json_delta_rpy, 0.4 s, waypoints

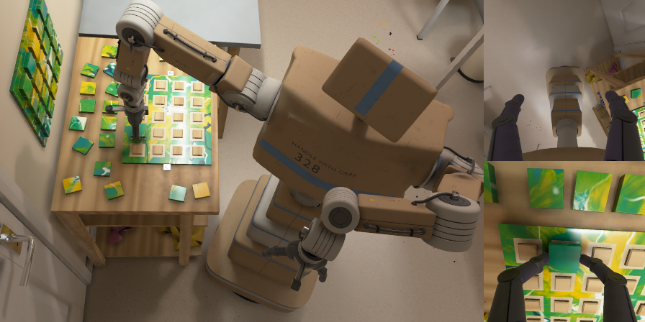R 56 -603 34, 0 0 -100, -90 -44 0, 45, tips 0 -31 146, 0 30 146. L 347 -2 295, 0 0 -100, 0 -100 0, 126, tips 0 75 146, 0 -74 147. Base. Camera 667 -162 1328, -45 -6 -89, -38 92 14

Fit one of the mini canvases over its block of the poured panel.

{"right": {"position": {"x": 0.3, "y": -0.1, "z": -8.9}, "grip": 0.24, "thumb": {"thumb_x": 0.0, "thumb_y": 12.5, "thumb_z": -3.0}, "index": {"index_x": 0.0, "index_y": -15.5, "index_z": -4.0}}, "left": {"position": {"x": -0.1, "y": 0.0, "z": 0.1}, "rotation": {"roll": -0.1, "pitch": -0.1, "yaw": 0.0}}}
